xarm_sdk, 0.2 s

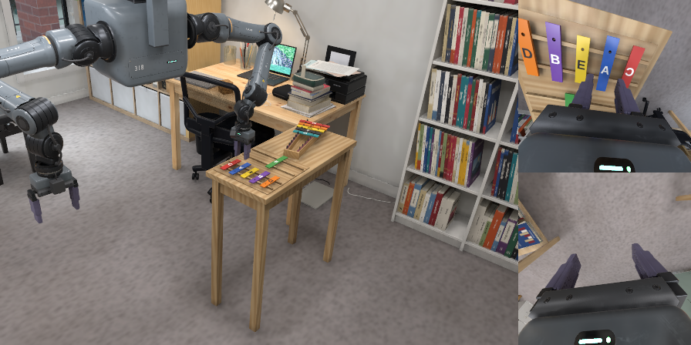R 333 -507 1056, 0 0 -100, 0 100 0, 94. L 164 359 886, 0 0 -100, -99 -16 0, 40. Base. Camera 1458 -890 1808, -60 63 -49, 70 71 6
right.set_servo_cartesian([332.7, -506.9, 1055.6, -179.9, 0.0, 180.0])
right.set_gripper_position(850)
left.set_servo_cartesian([163.8, 358.9, 885.6, -179.8, 0.1, -80.8])
left.set_gripper_position(361)
base.move(0.0, 0.0, 0.0)

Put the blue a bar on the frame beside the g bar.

right.set_servo_cartesian([333.0, -506.3, 1055.6, -180.0, 0.0, 180.0])
left.set_servo_cartesian([164.0, 351.3, 873.6, -179.8, -0.1, -82.4])
base.move(-0.1, 0.0, 0.0)
